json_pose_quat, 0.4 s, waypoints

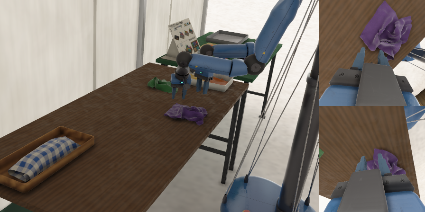R 459 42 895, 0 0 -100, -93 38 0, 36. L 512 283 934, 14 -30 -94, -89 -45 1, 40. Base. Camera -43 1965 1632, 33 -86 -40, -92 -39 7
{"right": {"position": [0.459, 0.042, 0.895], "rotation": [0.002, -0.557, 0.830, 0.000], "gripper": 0.036}, "left": {"position": [0.512, 0.283, 0.934], "rotation": [0.090, 0.840, -0.516, 0.140], "gripper": 0.040}, "base": [0.000, 0.000, 0.000]}

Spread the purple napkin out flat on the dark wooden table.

{"right": {"position": [0.443, 0.072, 0.900], "rotation": [0.002, -0.453, 0.892, -0.001]}, "left": {"position": [0.534, 0.255, 0.941], "rotation": [0.011, 0.901, -0.432, 0.023]}}
